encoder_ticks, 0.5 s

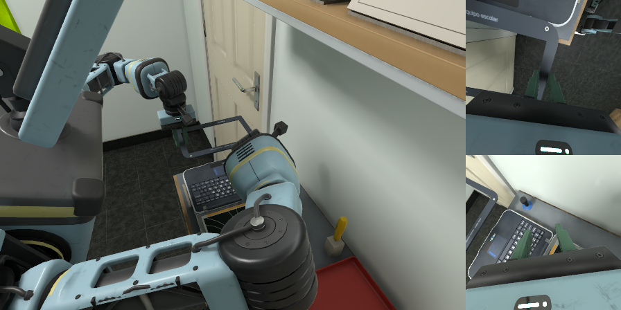R joints 132 20 -111 100 -110 43 54, 578 27 126, 49 43 -76, 65 -76 -1, 46. L joints 106 69 -77 133 -91 95 -27, 369 294 89, 0 0 -100, -100 0 0, 17. Torso joints 410. Base. Camera 290 -484 663, 24 72 -65, 94 -35 -3
3547,2278,791,3189,794,2536,2662,46,3253,2838,1167,3562,1018,3128,1745,17,410,0,0,2048

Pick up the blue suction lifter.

3466,2043,805,2902,799,2555,2677,46,3254,2838,1168,3563,1018,3127,1745,0,410,0,0,2048
